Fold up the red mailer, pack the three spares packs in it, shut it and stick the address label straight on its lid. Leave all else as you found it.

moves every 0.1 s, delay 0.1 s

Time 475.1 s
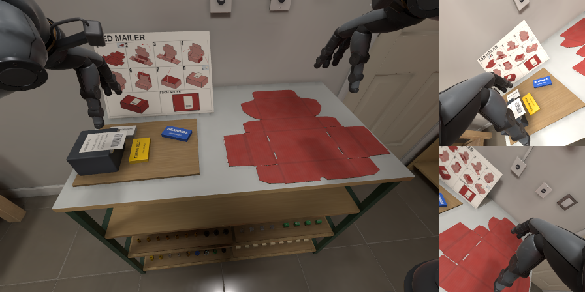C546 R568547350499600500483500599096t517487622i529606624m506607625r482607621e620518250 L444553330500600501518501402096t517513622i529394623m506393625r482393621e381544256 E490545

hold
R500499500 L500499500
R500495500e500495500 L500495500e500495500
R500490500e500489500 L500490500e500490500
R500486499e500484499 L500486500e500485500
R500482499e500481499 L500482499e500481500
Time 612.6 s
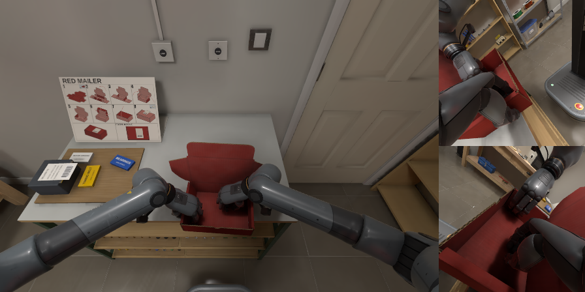C550 R512673318501600500400501506011t517533622i525560623m506560623r486562621e600602262 L474669308493600500401493507018t516470623i525436624m506435623r486437620e395599249 E500550

hold
hold
L499503501499500496500
L498502501499500493500
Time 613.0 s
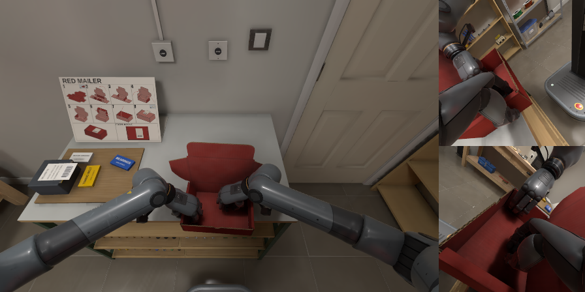C550 R512673318501600500400501506011t517533622i525560623m506560623r486562621e599602262 L473669308495600500400495507017t516469623i525437624m506436623r486437620e395599248 E500550

L498502501499500495500
Lt504473489r500504499
hold
Lt504476490i499513495
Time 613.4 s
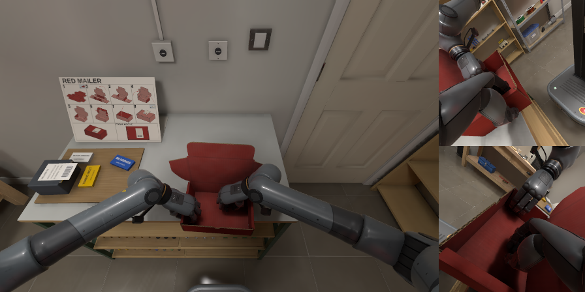C550 R512673318501600500400501506011t517533622i525560623m506560623r486562621e600602262 L473669308499600499400499507012t516466622i525438623m506437622r486438620e394599247 E500550

hold
hold
Lm500504499r500503499
Lt504477491i499511496
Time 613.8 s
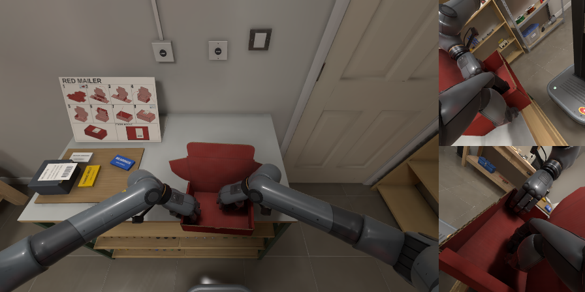C550 R512673318501600500400501506011t517533622i525560623m506560623r486562621e600602262 L472669308499600499400499507010t516465622i525439623m506438622r486439620e394599247 E500550

hold
hold
hold
hold
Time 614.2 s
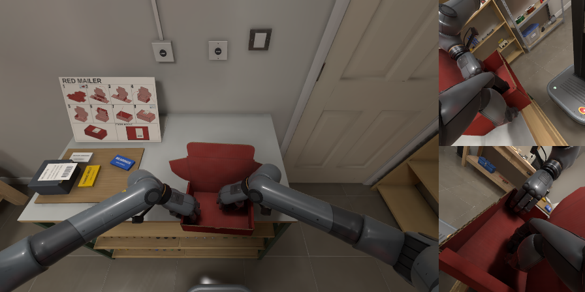C550 R512673318501600500400501506011t517533623i525560623m506560623r486562621e600602262 L472669308499600499400499507009t516465622i525440623m506439622r486439619e394599247 E500550

hold
hold
L502500501500500495500
L500499501499500491500
L499498502499500489500t504476491i499512496m500505499
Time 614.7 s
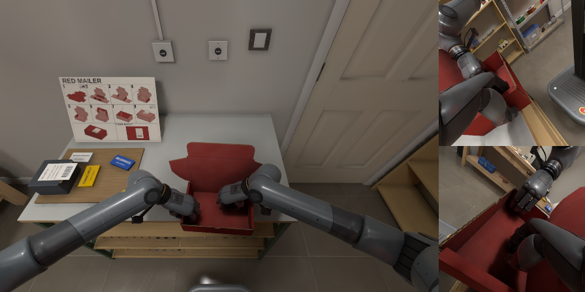C550 R512673318501600500400501506011t517533623i525560623m506560623r486562621e600602262 L472669308503600499400503507008t516464622i525440623m506439622r486440619e394598246 E500550

L500497502499499489500i499512496r500503500
L500496502499499489500i499512496m500505498r500501500
L500496502499500490500t504478491i499513495m500506498
L501496502500500493500i499514495m500507498r500503499
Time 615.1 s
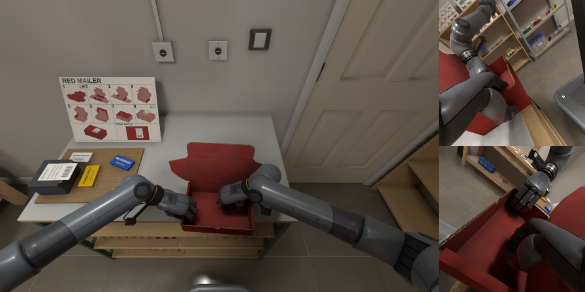C550 R512673317501600500400501506011t517533623i525560623m506560623r486562621e600602262 L471669308518598498402518506004t516461622i525441623m506440623r486440620e393598243 E500550

Lt504477491
Lm500507497
hold
hold
L503499502500500505500
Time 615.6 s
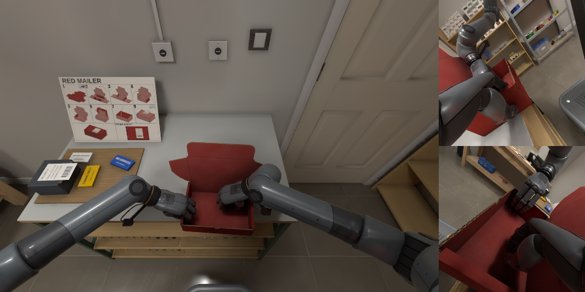C550 R512673317501600500400501506011t517533623i525560623m506560623r486562621e600602262 L471669307521598498402521506004t516462622i525442624m506441624r486440620e393598243 E500550

L504500501500500511500
L505500501501500513500
L505501501501501513500
L505503501501501513500
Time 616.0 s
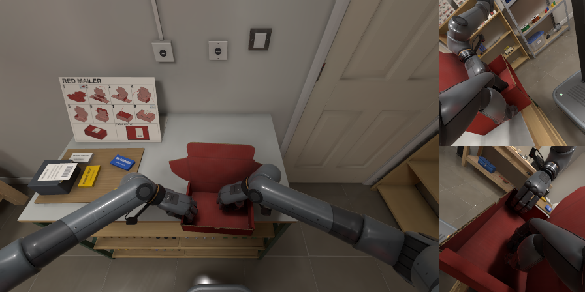C550 R512673318501600500400501506011t517533622i525560623m506560623r486562621e600602262 L472669308505600499400505507004t516462623i525442623m506441623r486441620e393598247 E500550

L505503501501500513500
L504503501500500508500
hold
hold
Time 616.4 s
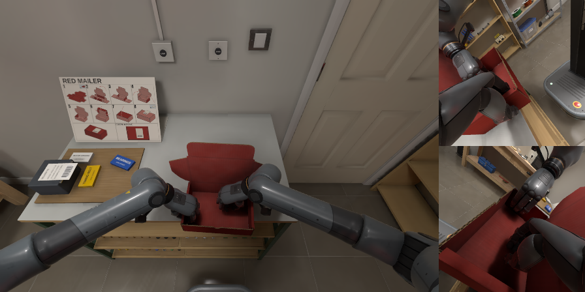C550 R512673318501600500400501506011t517533622i525560623m506560623r486562621e600602262 L472669308491600500401491507004t516463623i524443623m506442622r486442619e395598250 E500550

R500509499 L500503501500500497500t504477490i499510496m500504498
R500506499t501503500i500502501m500501501r500501500 L499502501500499495500t503480492i499508497m500503499
R500503499t500497501i501506501m500505501r500504500 L499502501499500494500t503483493i500507497m500502499
R500497499t500493501i501508501m500507501r500506500 L499502502499500495500t503485495i500507498
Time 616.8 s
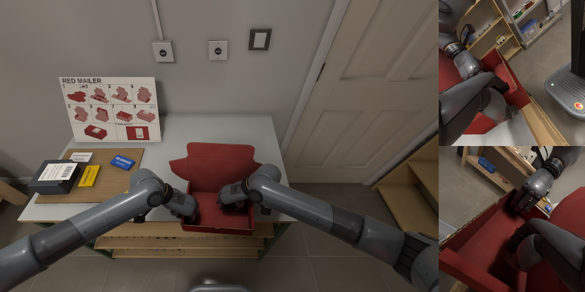C550 R512673317501600500400501506011t517533623i525560624m506561624r486563621e600602262 L472669307495600500400495506004t516463623i524443623m506442623r486442619e394598248 E500550

R500478499t500492501m500507501 L499502501500500497500t502487495i500506498m500502499e498497500
R500458500t500495500i500502500m500502500r500501500 Lt502488496r500501500
R500452500500501501500t500496500i500503500m500503500r500502500 Lt502489497i500506498r500501500
R498458500500502502500t500499500i500501500m500501500r500501500 Lt502490497
